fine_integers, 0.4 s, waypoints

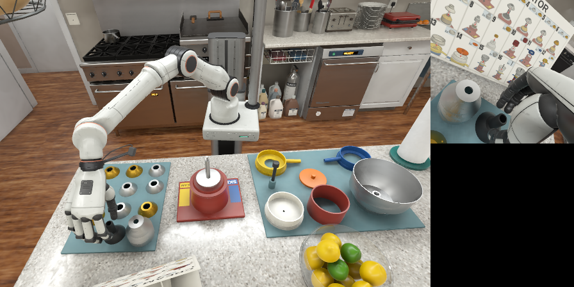R 779 -323 990, 0 0 -100, 100 8 0, 45, tips 21 33 176, 30 100 178, 6 100 178, -18 100 173, -39 103 155. Base. Camera 1152 64 1653, -76 -9 -64, -9 100 -3
77926,-32302,99019,21276,23105,83,4516,2142,3329,17639,2961,9967,17803,581,9982,17782,-1763,10018,17272,-3932,10334,15498,0,0,0

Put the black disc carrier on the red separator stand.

77913,-32283,99025,21264,23093,80,2680,2142,4429,17639,2961,8867,17803,581,8882,17782,-1763,8918,17272,-3932,9234,15498,-2,0,-2
